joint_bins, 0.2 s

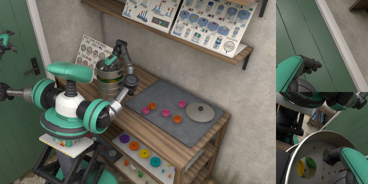R joints 116 9 -74 56 125 -110 -87, 518 11 1023, 7 -1 -100, -84 54 -6, 51, tips 15 13 124, 23 81 125, 6 77 125, -10 43 56, -22 41 51. L joints 123 115 -6 121 88 -104 35, 150 471 1309, 72 30 -62, -45 -48 -75, 96, tips 15 12 123, 21 -106 124, 4 -106 125, -13 -107 122, -28 -104 102. Torso joints 144. Base. Camera -699 -896 2052, 68 38 -63, 49 -87 0

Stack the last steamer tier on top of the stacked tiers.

127 133 130 137 128 132 129 95 128 128 128 128 128 128 128 128 128 128 128 128 128 128 128 127 128 129 128 128 128 128 255 128 128 128 128 128 128 128 128 128 128 128 128 128 128 128 128 128 128 128
